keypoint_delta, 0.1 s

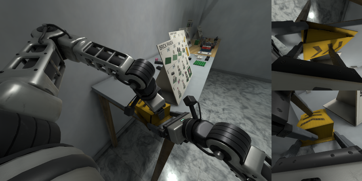R 107 327 254, -42 56 71, 86 0 51, 110. L 75 299 291, 31 90 31, -53 -11 84, 88. Base. Head 38 36. Camera 344, 0 58 81, 100 0 0

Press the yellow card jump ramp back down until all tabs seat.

R500508502502505496502505496 L503508499498499500493503509 B500500500
